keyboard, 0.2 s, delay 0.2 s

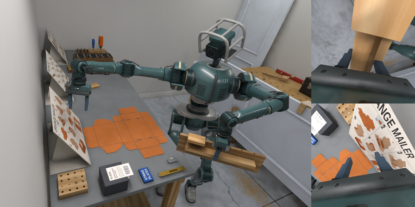R -306 614 892, 0 98 -20, -100 0 0, 66. L 398 709 766, -1 100 0, 24 0 97, 58. Base. Camera 889, 7 52 85, 99 -14 0

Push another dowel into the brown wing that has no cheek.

L> x40 B 10 1 0.6
